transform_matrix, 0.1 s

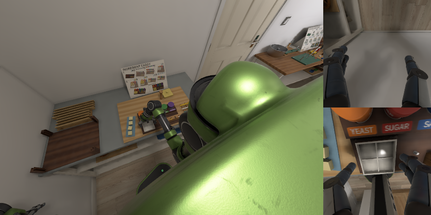R 442 -247 66, 0 -1 -100, -40 -92 0, 100, tips 0 -59 145, 12 58 147, -12 59 147. L 407 530 84, 11 8 -99, -86 50 -6, 126, tips 0 75 145, 12 -74 147, -12 -74 147. Base. Head -45 55. Camera 84 -50 871, 40 -40 -82, -70 -71 0
right matrix: 0.916 -0.402 0.000 0.442 -0.402 -0.916 -0.005 -0.247 0.002 0.005 -1.000 0.066; gripper: 0.100; thumb: 0.000 -0.059 0.145; index: 0.012 0.058 0.147; middle: -0.012 0.059 0.147
left matrix: -0.491 -0.864 0.113 0.407 -0.862 0.501 0.080 0.530 -0.126 -0.058 -0.990 0.084; gripper: 0.126; thumb: 0.000 0.075 0.145; index: 0.012 -0.074 0.147; middle: -0.012 -0.074 0.147
base: 0.000 0.000 0.000
head: -0.780 0.964

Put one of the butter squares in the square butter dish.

right matrix: 0.914 -0.406 -0.001 0.445 -0.406 -0.914 -0.005 -0.246 0.002 0.005 -1.000 0.068; gripper: 0.095; thumb: 0.000 -0.054 0.145; index: 0.012 0.054 0.147; middle: -0.012 0.054 0.147
left matrix: -0.491 -0.864 0.113 0.407 -0.862 0.501 0.081 0.530 -0.126 -0.058 -0.990 0.084
